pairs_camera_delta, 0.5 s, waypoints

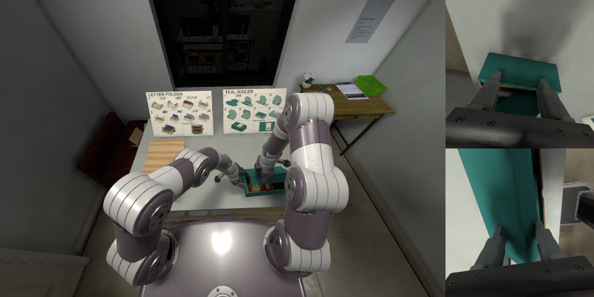R 192 136 807, 0 58 81, 12 81 -58, 50. L 108 173 865, 48 49 73, -10 -79 60, 60. Base. Camera 865, 0 -61 -80

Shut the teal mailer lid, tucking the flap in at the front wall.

R: position x=+4 y=+38 z=+17 rotation rx=+8.5 ry=-0.3 rz=+0.1 grip=-1 | L: position x=+1 y=+3 z=+2 rotation rx=-0.4 ry=-0.1 rz=+0.2 grip=+1 | base forward=+0 left=+0 turn_left=+0.0
